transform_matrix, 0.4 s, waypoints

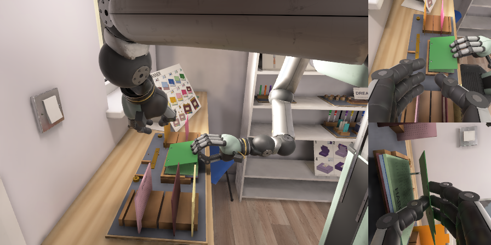R 480 -7 85, 98 19 -1, 1 -3 100, 0, tips 0 -8 143, 23 5 145, 0 5 146, -23 5 145. L 581 139 246, -2 -71 -70, -100 2 0, 13, tips 0 17 145, 23 -15 147, 0 -14 146, -23 -15 147. Base. Camera 473 642 455, 7 -92 -38, -100 -7 0
right matrix: -0.194 0.014 0.981 0.480 0.981 -0.026 0.194 -0.007 0.028 1.000 -0.008 0.085; gripper: 0.000; thumb: 0.000 -0.008 0.143; index: 0.023 0.005 0.145; middle: 0.000 0.005 0.146; ring: -0.023 0.005 0.145
left matrix: -0.018 -1.000 -0.016 0.581 -0.704 0.024 -0.709 0.139 0.710 -0.002 -0.705 0.246; gripper: 0.013; thumb: 0.000 0.017 0.145; index: 0.023 -0.015 0.147; middle: 0.000 -0.014 0.146; ring: -0.023 -0.015 0.147
base: 0.000 0.000 0.000

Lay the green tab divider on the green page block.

right matrix: -0.194 0.027 0.981 0.481 0.981 -0.029 0.194 -0.007 0.033 0.999 -0.021 0.078; thumb: 0.000 0.018 0.127; index: 0.023 -0.009 0.138; middle: 0.000 -0.013 0.136; ring: -0.023 -0.009 0.138
left matrix: -0.018 -1.000 -0.016 0.581 -0.705 0.024 -0.708 0.139 0.709 -0.002 -0.706 0.246; gripper: 0.014; thumb: 0.000 0.017 0.144; middle: 0.000 -0.015 0.146; ring: -0.023 -0.016 0.146
